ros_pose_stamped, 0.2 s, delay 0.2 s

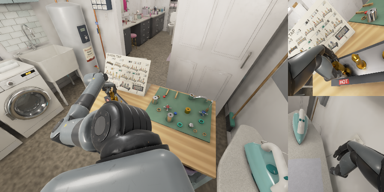R 526 -238 1109, 0 0 -100, 98 18 0, 34, tips 17 21 123, 26 72 125, 6 72 125, -15 72 121. L -20 777 967, -2 4 -100, -71 -71 -2, 29, tips 17 -23 123, 25 -68 125, 6 -69 125, -13 -42 57. Base. Head 77 43. Camera 69 81 1550, 17 72 -68, 97 -23 0
right_pose: {position: {x: 0.5264, y: -0.2381, z: 1.1088}, orientation: {x: 0.640, y: 0.768, z: -0.001, w: 0.001}}
right_gripper: {position: 0.0341}
right_thumb: {thumb_x: 0.0166, thumb_y: 0.0215, thumb_z: 0.1234}
right_index: {index_x: 0.0258, index_y: 0.0721, index_z: 0.1248}
right_middle: {middle_x: 0.0056, middle_y: 0.0720, middle_z: 0.1245}
right_ring: {ring_x: -0.0149, ring_y: 0.0724, ring_z: 0.1210}
left_pose: {position: {x: -0.0204, y: 0.7770, z: 0.9672}, orientation: {x: -0.924, y: 0.382, z: 0.014, w: 0.015}}
left_gripper: {position: 0.0289}
left_thumb: {thumb_x: 0.0168, thumb_y: -0.0234, thumb_z: 0.1235}
left_index: {index_x: 0.0254, index_y: -0.0684, index_z: 0.1252}
left_middle: {middle_x: 0.0056, middle_y: -0.0691, middle_z: 0.1249}
left_ring: {ring_x: -0.0134, ring_y: -0.0417, ring_z: 0.0574}
base: {forward: 0.0000, left: 0.0000, turn_left: 0.000}
head: {pan: 1.339, tilt: 0.743}

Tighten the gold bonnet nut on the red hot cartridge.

right_pose: {position: {x: 0.5269, y: -0.2380, z: 1.1086}, orientation: {x: 0.640, y: 0.768, z: -0.001, w: 0.001}}
right_gripper: {position: 0.0345}
right_thumb: {thumb_x: 0.0167, thumb_y: 0.0212, thumb_z: 0.1237}
right_index: {index_x: 0.0259, index_y: 0.0725, index_z: 0.1248}
right_middle: {middle_x: 0.0056, middle_y: 0.0722, middle_z: 0.1241}
right_ring: {ring_x: -0.0150, ring_y: 0.0725, ring_z: 0.1210}
left_pose: {position: {x: -0.0220, y: 0.7760, z: 0.9669}, orientation: {x: -0.737, y: 0.676, z: 0.004, w: 0.017}}
left_gripper: {position: 0.0143}
left_thumb: {thumb_x: 0.0181, thumb_y: -0.0384, thumb_z: 0.1203}
left_index: {index_x: 0.0245, index_y: -0.0582, index_z: 0.1229}
left_middle: {middle_x: 0.0056, middle_y: -0.0609, middle_z: 0.1225}
left_ring: {ring_x: -0.0133, ring_y: -0.0417, ring_z: 0.0573}
base: {forward: -0.0001, left: 0.0001, turn_left: 0.000}
